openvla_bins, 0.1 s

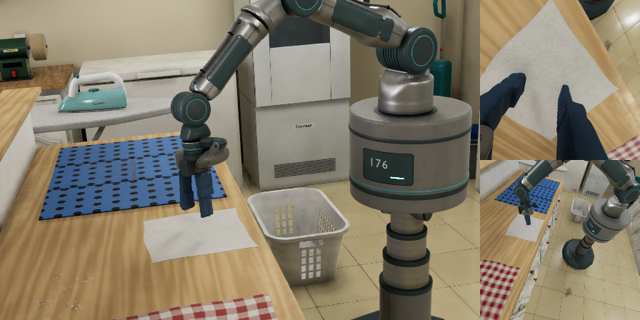R -83 121 1507, 12 96 25, 67 10 -73, 58. Camera 1459, -6 -95 -31

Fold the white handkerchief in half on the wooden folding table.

125 131 116 129 140 132 165
